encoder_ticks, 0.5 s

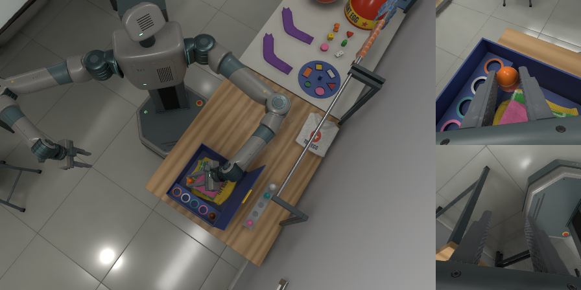R joints 88 87 -90 123 -75 76 -56, 420 -408 113, 0 34 -94, -100 1 0, 51. L joints 93 41 -98 93 131 -56 -61, 623 73 168, -11 -70 -70, -99 15 0, 32. Torso joints 636. Base. Camera 907 132 1586, -29 7 -95, 18 98 1
3049,3041,1022,3447,1196,2918,1411,51,3107,2516,934,3105,3537,1406,1349,32,636,0,0,2048

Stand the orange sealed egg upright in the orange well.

3046,3041,1020,3448,1194,2914,1411,51,3045,2334,974,2860,3578,1225,1127,30,639,0,0,2048
